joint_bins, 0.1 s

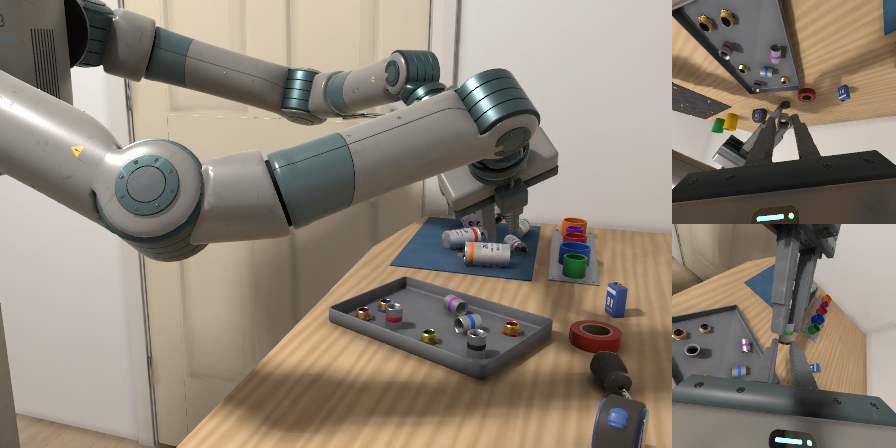R joints 63 8 -32 54 -103 82 -90, 806 11 142, 10 76 -64, 88 24 42, 21. L joints 69 31 -66 88 -108 52 -166, 788 38 165, 46 -61 -64, 67 72 -20, 31. Torso joints 684. Camera 750 -861 376, -18 95 -27, 98 19 0

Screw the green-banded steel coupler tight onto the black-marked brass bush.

128 128 128 128 128 128 128 1 125 126 133 128 126 132 169 74 128
